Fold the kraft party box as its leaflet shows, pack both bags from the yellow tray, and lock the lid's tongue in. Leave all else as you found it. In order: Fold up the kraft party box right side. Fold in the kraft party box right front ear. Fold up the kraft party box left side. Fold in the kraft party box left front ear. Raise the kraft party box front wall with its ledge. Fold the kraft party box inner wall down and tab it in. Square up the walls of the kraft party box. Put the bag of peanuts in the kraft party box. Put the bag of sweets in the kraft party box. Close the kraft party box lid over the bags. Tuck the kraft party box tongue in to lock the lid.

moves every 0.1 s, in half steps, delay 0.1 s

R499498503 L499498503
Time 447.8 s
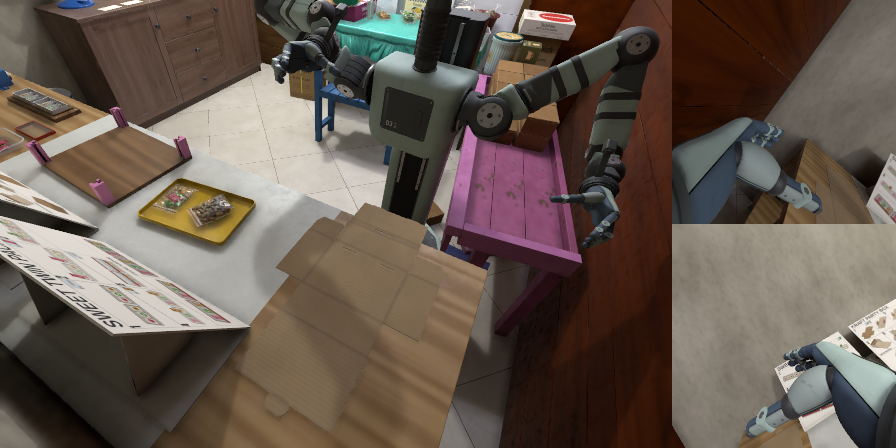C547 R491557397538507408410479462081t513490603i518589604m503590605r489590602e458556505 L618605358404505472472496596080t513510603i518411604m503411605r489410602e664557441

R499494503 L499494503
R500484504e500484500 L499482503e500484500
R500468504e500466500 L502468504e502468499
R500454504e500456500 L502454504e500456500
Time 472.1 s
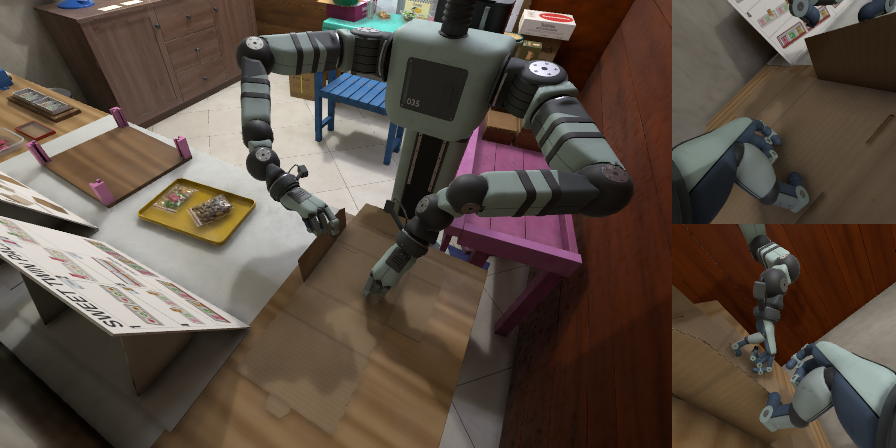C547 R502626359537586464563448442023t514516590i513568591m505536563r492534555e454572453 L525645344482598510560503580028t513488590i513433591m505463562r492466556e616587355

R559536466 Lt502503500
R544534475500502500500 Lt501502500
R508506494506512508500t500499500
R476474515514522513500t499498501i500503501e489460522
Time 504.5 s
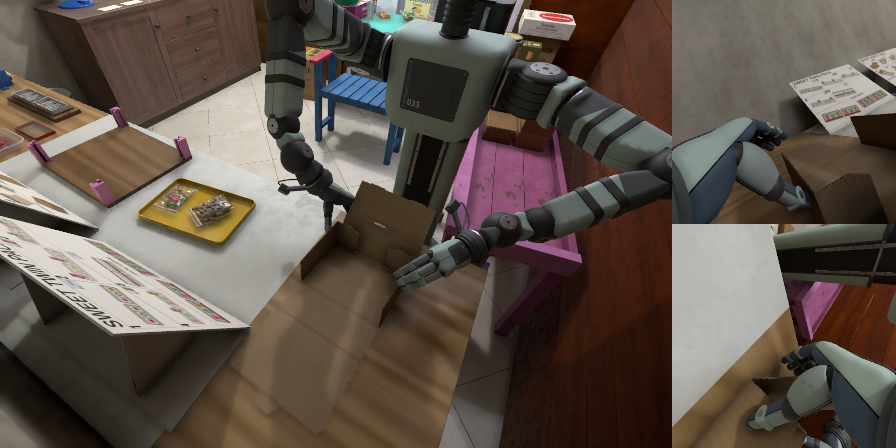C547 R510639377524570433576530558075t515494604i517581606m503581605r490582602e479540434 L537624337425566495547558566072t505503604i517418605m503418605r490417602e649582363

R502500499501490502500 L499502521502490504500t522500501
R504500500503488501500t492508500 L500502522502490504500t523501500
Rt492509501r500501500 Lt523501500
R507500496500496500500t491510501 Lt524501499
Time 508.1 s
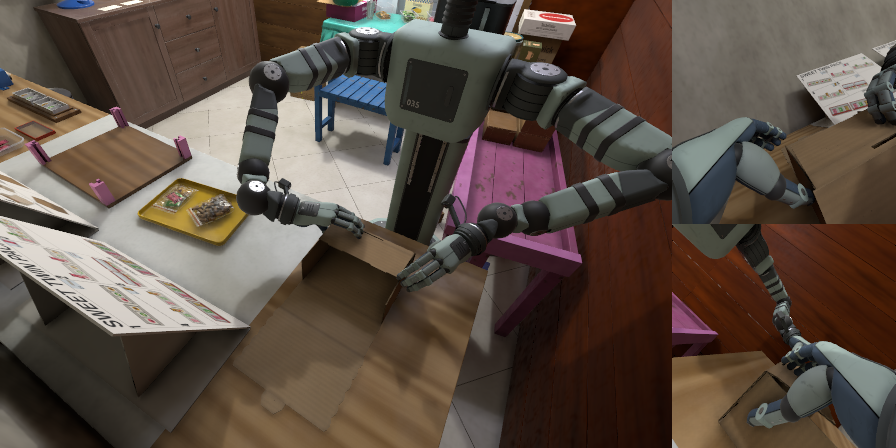C547 R509630368560580502578442477072t516497605i517581606m503581605r489581602e465579436 L539624339426567490542556572071t509502604i517418605m503418605r490417602e650582364

R512500501 L486494516486530516500t523498500
Rt495525501r499498500 L485494519488530511500t523497500
L485496519489530505500
Rt494526501 L481498516490530498500t520493500
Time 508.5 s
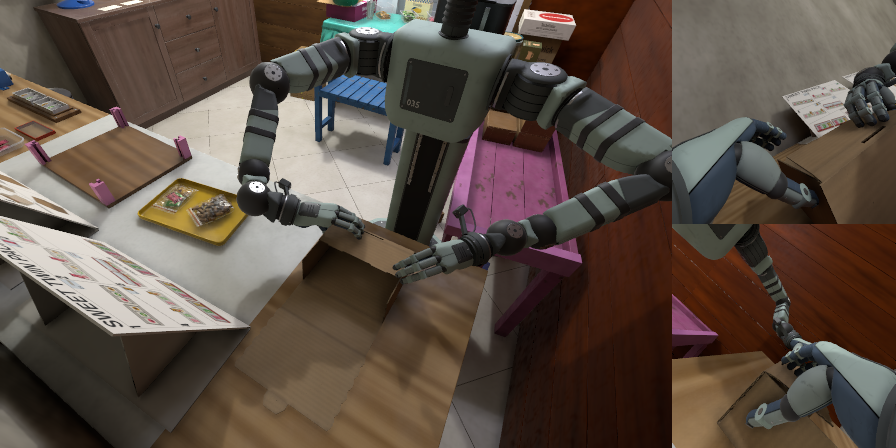C547 R510630368560580503578442477074t516495605i517581606m503582605r488581602e465579436 L538623341421561502553568551077t513507604i517418605m503418605r490417602e650582364

Rr500498501 L480500517491530491500t518491500
Rt494526501 L480498517492530488500t516489501
R511500499 L480498517492530488500t514488501
Rt494526500 L480498517493530490500t512486502
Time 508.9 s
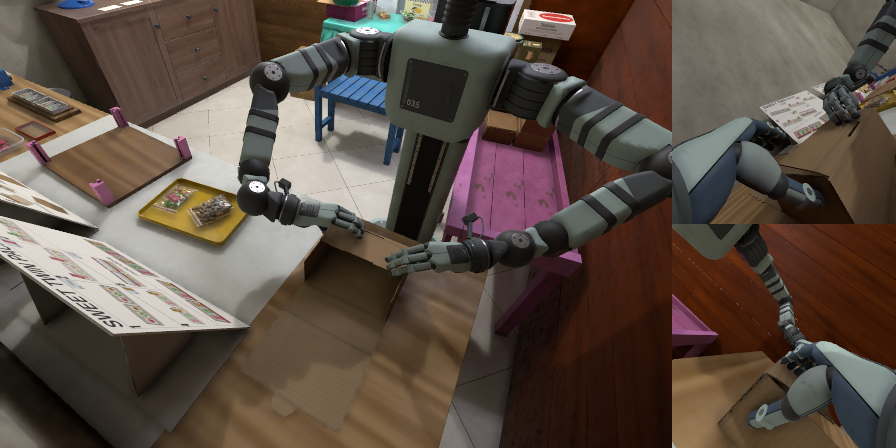C547 R509630368560580503578442477074t515495605i517581606m503582605r489582602e465579436 L536623342427567513567566534078t517509603i517418605m503418605r490417602e648579362

Rt494526500 L481498516492530488500t511484502
Rt493525500 L481498516492526484500t509483502e468484485
Rt494525500m500499501r500497501 L479500515491520478500t508481502
L480502514491516473500t506479503
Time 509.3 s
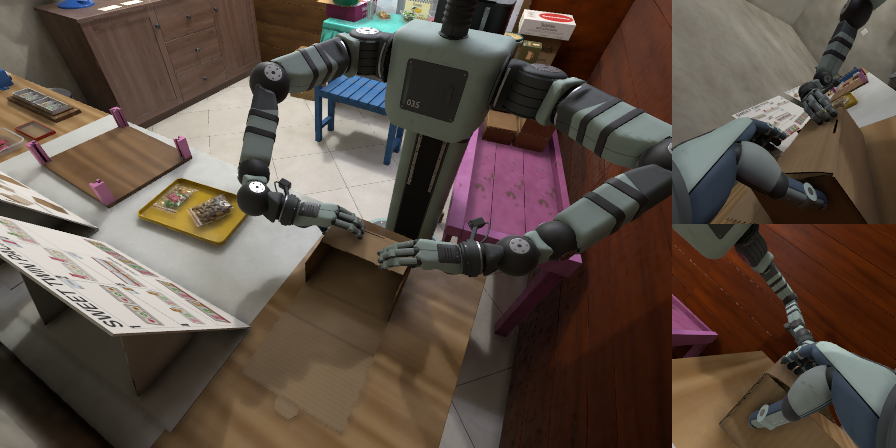C547 R510630368560580503578442477073t513496605i517581606m503582605r489583602e465579436 L534624344440577523580559513080t519511603i517418605m503418605r490417602e642574360

L481502516490512471500t505478503
Rr500496500 L480502514490510471500t504477503
Rt496515501m501500500r500499500 L482502514490510471500t504475503
Rt499509501i500497500m500499499r501500500 L488500511494506483500t501482503m500501500r500501500
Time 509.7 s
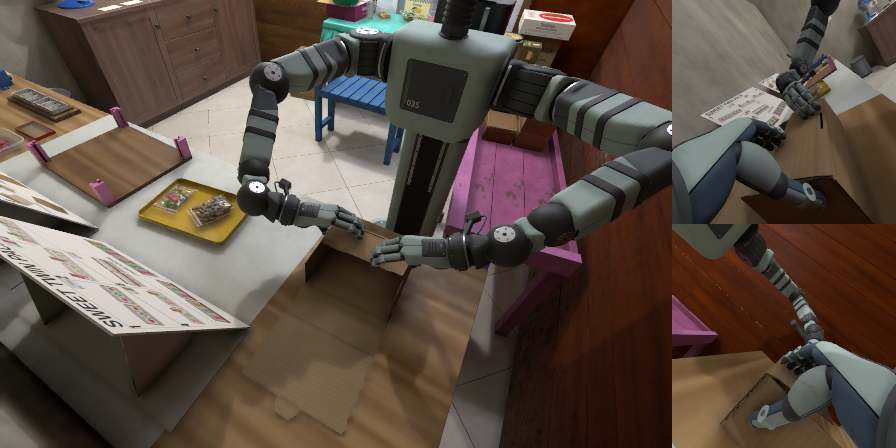C547 R510630368560580503578442476073t512497605i517581606m503582606r489582603e465579436 L532625346462590523592539499079t517510603i517418605m503418605r490417602e634566357

Rt500509501i500496501m500498500 L491498509t498486503i500503501m500502501r500505500
Rt500509501m500499500 Lt498487503i500504501m500503501r500506500
hold
R506500504496498497500t498508501i500501500r500501500 Lt501487503m500503500
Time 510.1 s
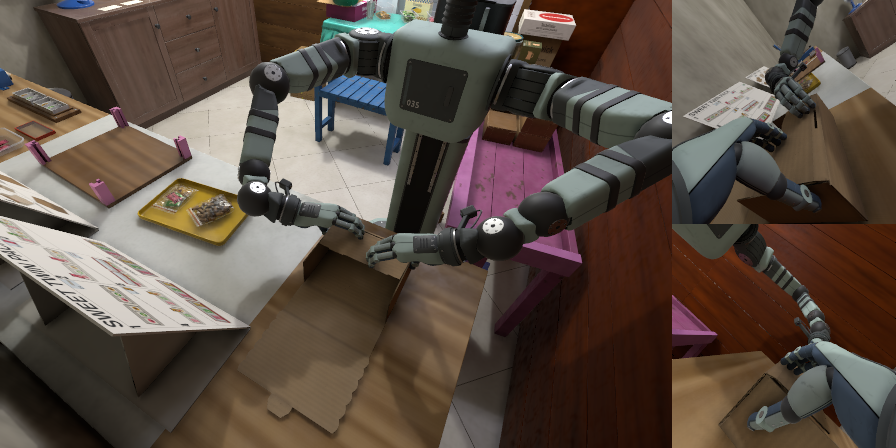C547 R510630367560580503578442477073t514494604i517578606m503581605r490582603e465579436 L532626346470593521595532495078t511509603i517420606m503418605r490421602e631562357

R504500507486494494500 L496498505500500500500
R502498513474490489500t498507501 L496500505499500498500
R503498514468490490500t498504501i500503499r500499499 L494500505498500496500
R505500513466494495500t497504501
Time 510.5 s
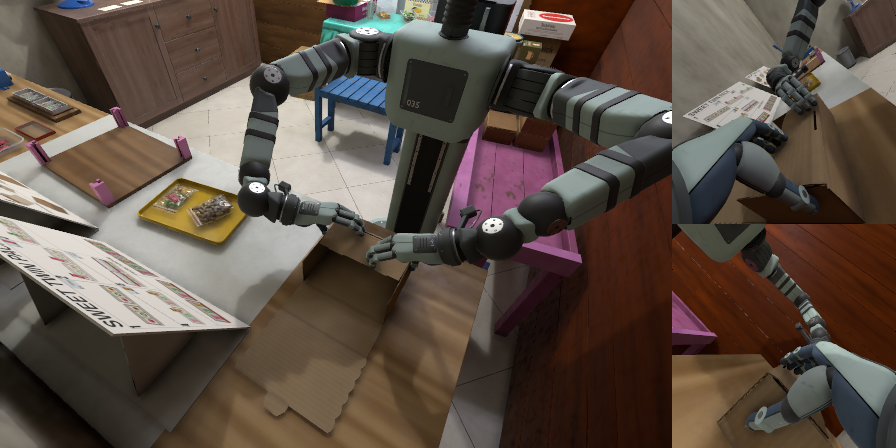C547 R510630368563577498576437485074t515494604i517579606m504581605r490583603e464581437 L531626346470593521595531495076t509509603i517422606m503419605r490423602e630562357

R506502515464498500500t496505501 L496498506499502498500
R507504514464502505500t495507501 L496500506498502496500
R507506514465504507500t494507501 L494500505498502496500
R509506513463504507500t494508501
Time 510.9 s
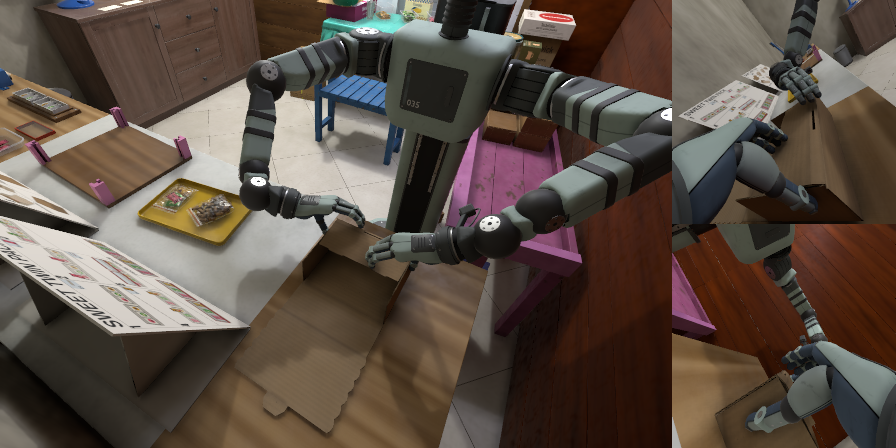C547 R510629370563575479577436503076t516493604i517581605m504581605r490582602e462579440 L531626346473594520596528494075t508509603i517422606m503419605r490423602e629561357

R510506511465508507500t494508501e490478516 L496500506499502498500
R511506508465512507500t494509501e489480519 L496500506498502496500
R510506506466514508500
R510506506468514507500t493510501 L496500505499500498500
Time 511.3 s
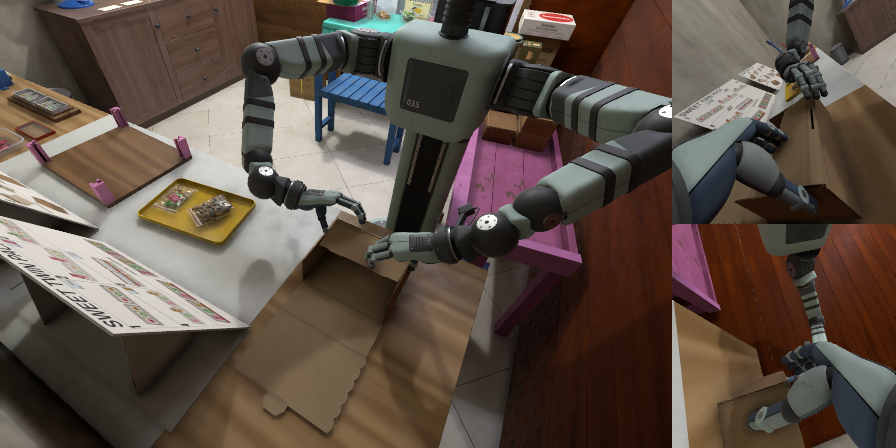C547 R511631372555571456582444512075t514494604i517581605m504581605r490582602e459571444 L531626347476595520596526493075t508509603i517422606m503420605r490423602e627560357

R512506505468516507500t493510501 L496502505498502496500
R511506503469516509500t494511501
R513504500480512514500 L495500507498502496500
R514502497495510521500t496512502 L495500507497502495500
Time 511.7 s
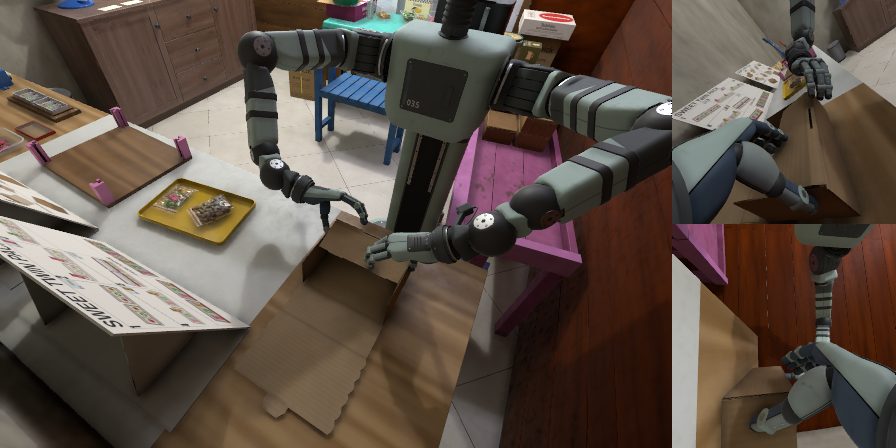C547 R511632372543562435587453513075t512494604i517582605m504581605r490582602e458567447 L531626346478596519597524492075t508508603i517422606m503420605r490423602e626559357

R513500495503512514500t497513502 L495502507497502490500
R511498495507516505500t497514502 L495504507497502486500
R507496496504512500500t498516502 L495502507496502488500
hold
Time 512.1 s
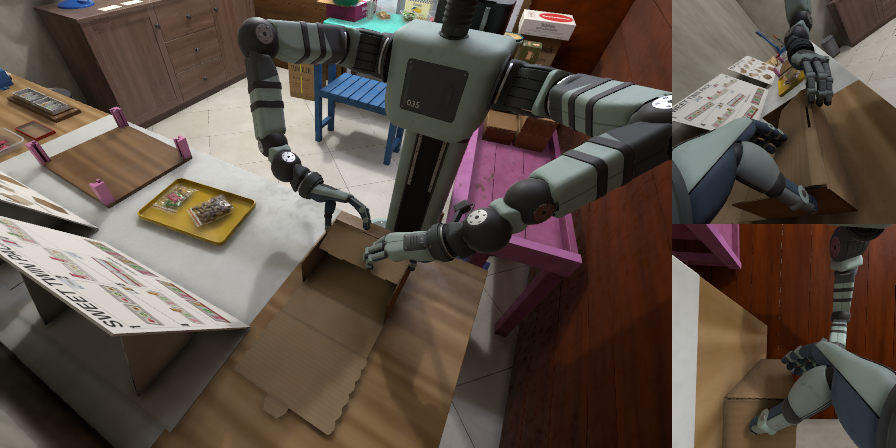C547 R512633371527568432593463500076t511493604i517582605m504581605r490582602e459560447 L531627347486597518598516490074t508508603i517422606m503421605r490423602e622556357

Rt499517502 L496502506
hold
Rt499515502i500502500m500503500r500503500 Lt504489502
R505496502t499512503i500506500m500506500r500505500 L498500505t504492502i500498500m500498500r500497501
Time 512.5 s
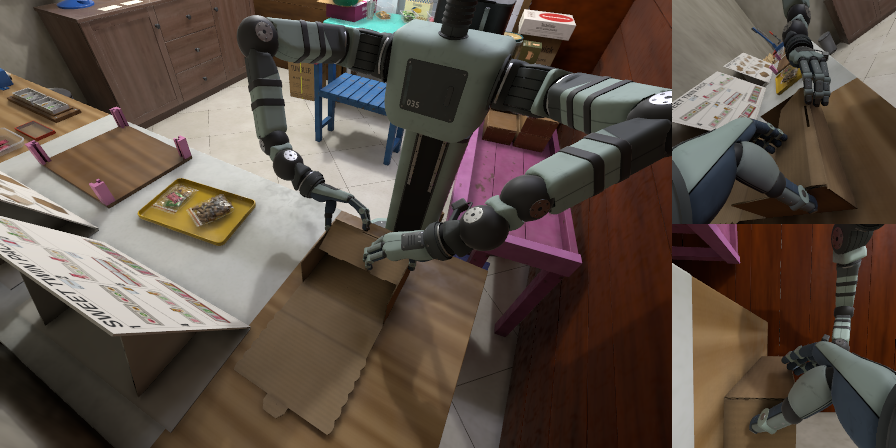C547 R512633371527568431593462499075t511494604i517582605m504582605r490582602e459560447 L531627347487598517598515490074t508508604i517422606m503421605r490423602e622556357

R504496503t500510503m500506500 L499500503t504498501i500494499m500494500r500492501
R503496505r500504500 L501500502t504502500i501491498m500491500r500492500
R501496506t500509502 L503500501t504502500i501491498m500492500r500491500
R500496504 L504498500t504501500i501493498
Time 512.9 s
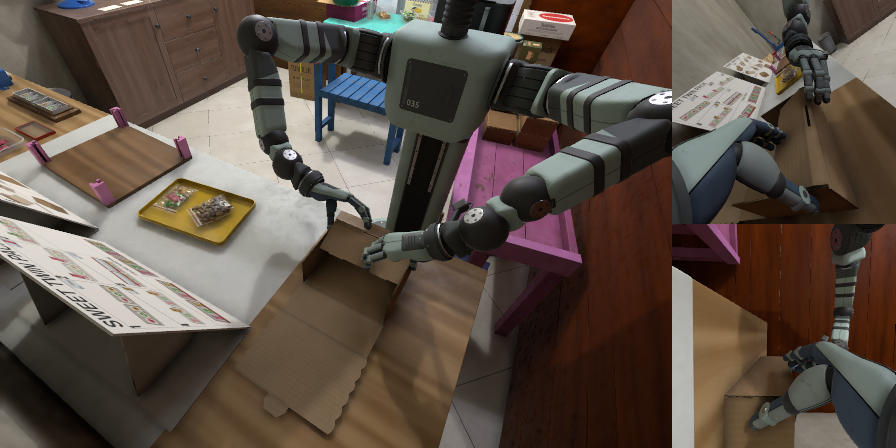C547 R512633372527567431593462499078t512497605i517587605m503587605r490587602e459559448 L531627347487598517598515489080t510510603i518415605m503414606r490416603e622556357

R498496505500498500500t500504501 L504498498t504499501i500496499r500496500
R496496506t500501500 L504498498i500499500
R496498506t500499500 L504498498i500501501
Rt500497499 Lt501497501
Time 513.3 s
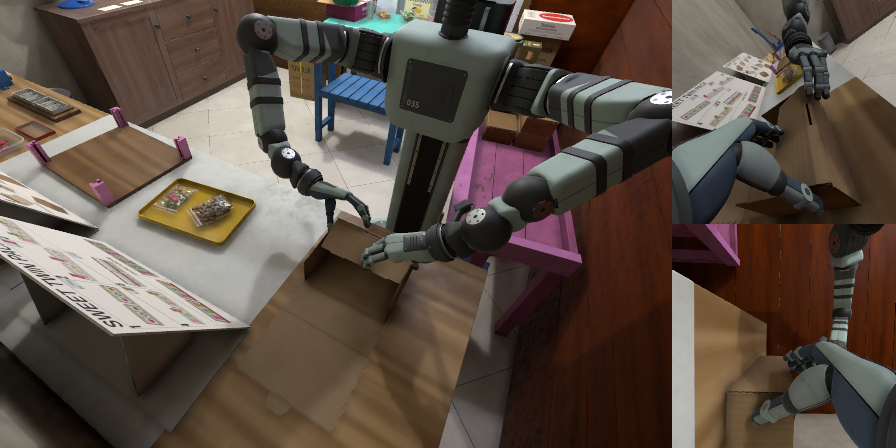C547 R511632373528567432592462500075t512500606i517587605m503587605r490588602e459559448 L532627346487598517598515489080t514511603i518410604m503411605r490411603e622556357

Rt500493498 Lt500499501
Rt501493498 Lt499500500m500501500
Rt501494499
Lt498499500
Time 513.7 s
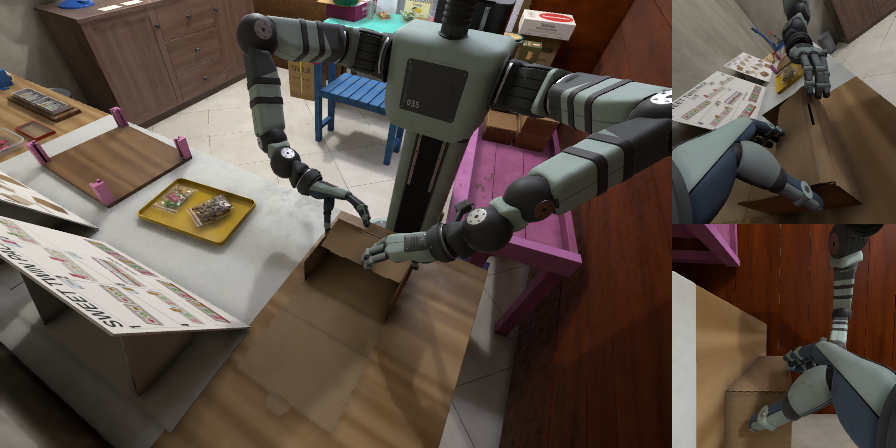C547 R511632373528567432592462500081t512493604i517587605m503587605r490588602e458559448 L532627346487598517598515489080t514510603i518412604m503410605r490411603e622556357

L501500502t499499500
L503500501
Lm500502500
R503498501 L504500503
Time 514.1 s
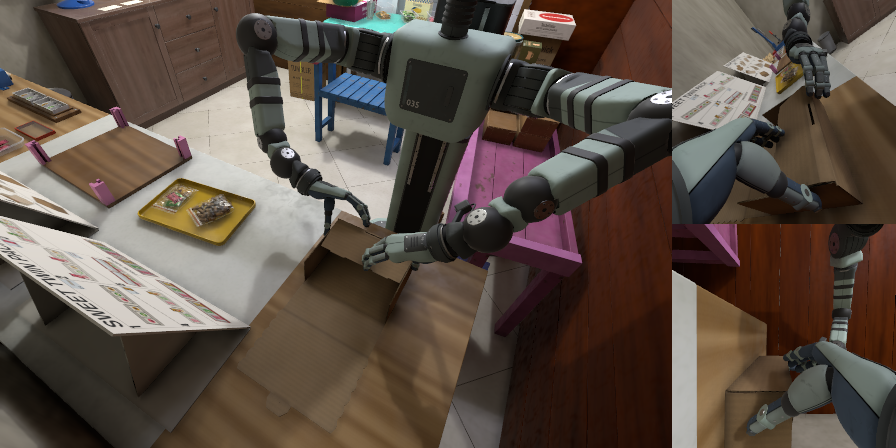C547 R511632373528567432592462500081t513491604i517587605m503587605r490588602e458559448 L532627346487598517598515489080t513509603i518412604m503410605r490411603e622556357

hold
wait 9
Lm500501501
hold
hold
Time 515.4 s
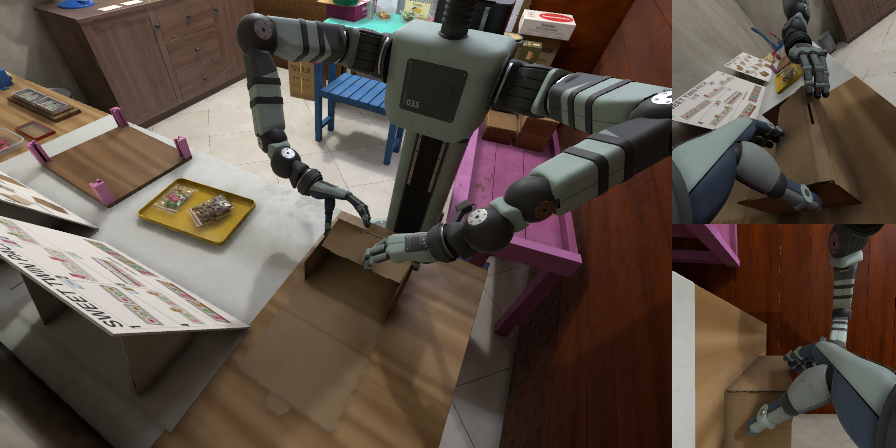C547 R511632373528567432592462500081t513491604i517587605m503587605r490588602e459559448 L532627346487598517598515490080t513509603i518412604m503411605r490411603e623556357

hold
R501500502 L500498500499506503500
R503502501 L500498500497512504500
R504502498 L502498499496512505500
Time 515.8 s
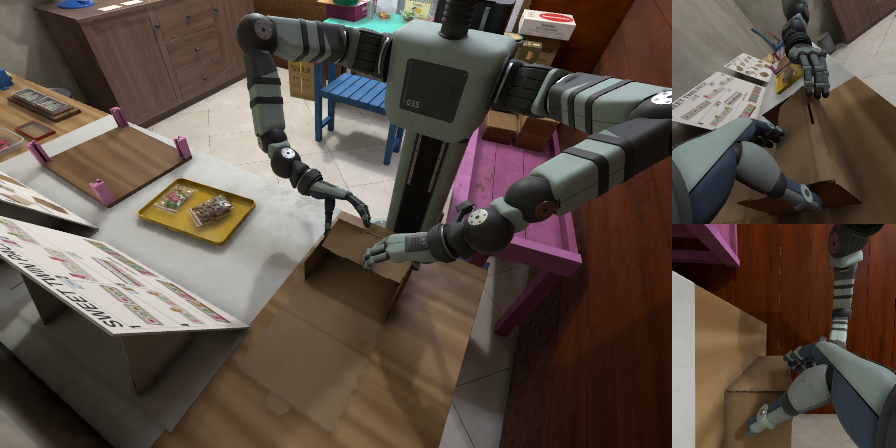C547 R511632373528567432592462500081t513491604i517587605m503587605r490588602e459559448 L532627345487598517598515488080t513509603i518412604m503412606r490411603e623556357

R504502498 L502496499496512505500
R506502499 L500496500496514506500m500500499
R504502500 L500496500498512505500
L501496502499508503500
